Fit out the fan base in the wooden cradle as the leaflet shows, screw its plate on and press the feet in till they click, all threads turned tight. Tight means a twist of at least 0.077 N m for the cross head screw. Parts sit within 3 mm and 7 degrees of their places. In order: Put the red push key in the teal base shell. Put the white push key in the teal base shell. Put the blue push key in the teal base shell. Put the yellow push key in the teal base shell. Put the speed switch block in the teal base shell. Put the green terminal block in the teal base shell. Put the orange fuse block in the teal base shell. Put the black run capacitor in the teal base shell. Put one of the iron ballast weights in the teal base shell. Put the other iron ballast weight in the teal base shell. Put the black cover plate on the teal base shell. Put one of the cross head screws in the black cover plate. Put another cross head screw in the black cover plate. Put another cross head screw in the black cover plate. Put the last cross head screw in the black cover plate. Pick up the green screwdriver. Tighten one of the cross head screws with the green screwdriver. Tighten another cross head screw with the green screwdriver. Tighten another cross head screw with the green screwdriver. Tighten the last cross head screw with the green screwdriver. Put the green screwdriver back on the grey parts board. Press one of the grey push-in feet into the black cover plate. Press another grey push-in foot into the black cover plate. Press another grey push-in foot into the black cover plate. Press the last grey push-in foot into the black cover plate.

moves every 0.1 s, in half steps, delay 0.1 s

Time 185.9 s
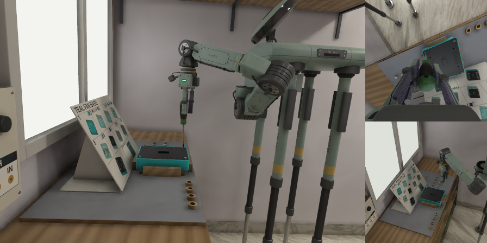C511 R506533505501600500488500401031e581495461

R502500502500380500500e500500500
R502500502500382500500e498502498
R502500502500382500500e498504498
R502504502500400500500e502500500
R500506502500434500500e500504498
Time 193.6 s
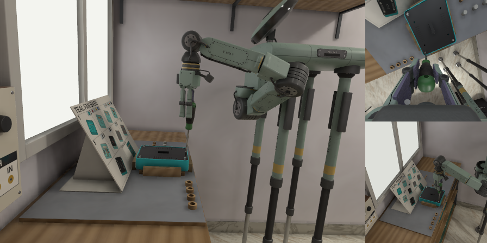C511 R508531472500600501537499593031e594497461

R500510498
R500514498e506498501
R500512500500506500500e507494504
R502508500500546500500e504500501
R502506500500590500500e494522490
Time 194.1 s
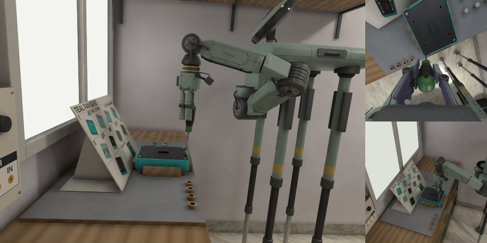C511 R508533471499600500550500587031e595496461

R502506500500610498500
R500506500500612498500e492520490
R502506500500616498500e502498500
R502506500502616500500e502504498
R502506500502618498500e500502500
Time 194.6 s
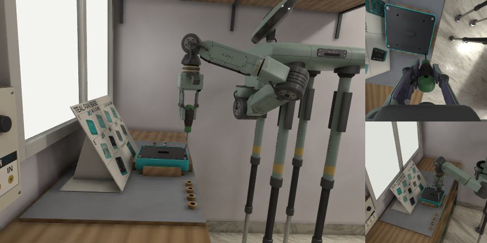C511 R508533471500600500600500502031e593500460

R502506498502616498500e498506498
R502506498502614498500e500506498
R502506498502616498500e502496502
R500506498502616498500e500502500
R500506500502614498500e500504498
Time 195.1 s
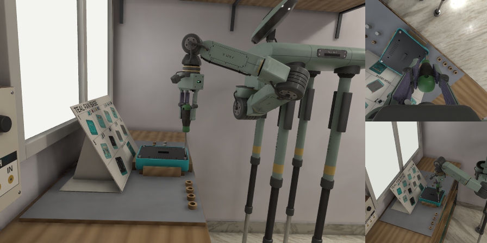C511 R509533471500600499551499414031e594500460

R500506500501616496500e498504498
R500506500500616498500e498506498
R500506498503618497500e502504498
R500506498503616497500e497506497
R500506500501616496500e498500500
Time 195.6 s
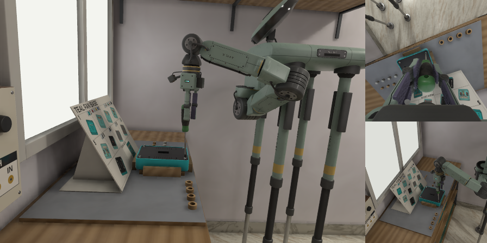C511 R508533470499600499449499414031e594500460

R500506500501616496500e497504497
R500506500501614496500e497504497
R500506500501614496500e498500500
R500506500501614496500e497506497
R500506500500614498500e500502500
